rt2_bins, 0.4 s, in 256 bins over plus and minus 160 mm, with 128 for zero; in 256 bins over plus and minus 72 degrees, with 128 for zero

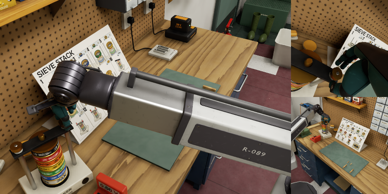R 687 228 239, -1 -1 -100, 93 -37 -1, 39, tips 15 20 122, 23 74 123, 6 74 123, -9 31 79, -19 33 71. Base. Camera 166 541 794, 46 -62 -64, -80 -60 0

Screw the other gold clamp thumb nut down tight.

0 128 128 128 128 128 128 177 128 134 128 128 123 128 128 123 128 128 128 128 128 128 128 128 128 128
